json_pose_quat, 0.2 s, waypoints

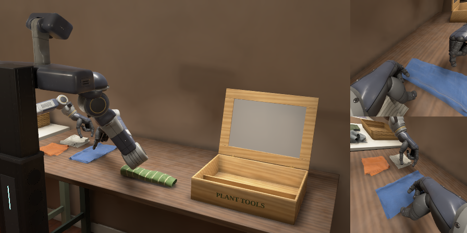R 406 64 902, -23 31 -92, 81 59 0, 28, tips 15 17 124, 15 77 126, 6 43 74, -10 41 66, -22 39 60. L 517 217 901, -23 -34 -91, -82 57 0, 29, tips 15 -16 125, 15 -77 126, 7 -43 74, -10 -40 66, -21 -39 60. Base. Camera -1009 -1137 1538, 86 44 -25, 46 -89 2
{"right": {"position": [0.406, 0.064, 0.902], "rotation": [0.176, -0.445, -0.874, -0.088], "gripper": 0.028, "thumb": [0.015, 0.017, 0.124], "index": [0.015, 0.077, 0.126], "middle": [0.006, 0.043, 0.074], "ring": [-0.010, 0.041, 0.066], "little": [-0.022, 0.039, 0.060]}, "left": {"position": [0.517, 0.217, 0.901], "rotation": [0.187, 0.453, -0.866, 0.100], "gripper": 0.029, "thumb": [0.015, -0.016, 0.125], "index": [0.015, -0.077, 0.126], "middle": [0.007, -0.043, 0.074], "ring": [-0.010, -0.040, 0.066], "little": [-0.021, -0.039, 0.060]}, "base": [0.000, 0.000, 0.000]}

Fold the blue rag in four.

{"right": {"position": [0.430, 0.067, 0.896], "rotation": [0.170, -0.546, -0.812, -0.121], "middle": [0.007, 0.044, 0.073], "little": [-0.022, 0.040, 0.058]}, "left": {"position": [0.499, 0.200, 0.894], "rotation": [0.179, 0.551, -0.805, 0.130], "gripper": 0.028, "middle": [0.007, -0.044, 0.074]}}
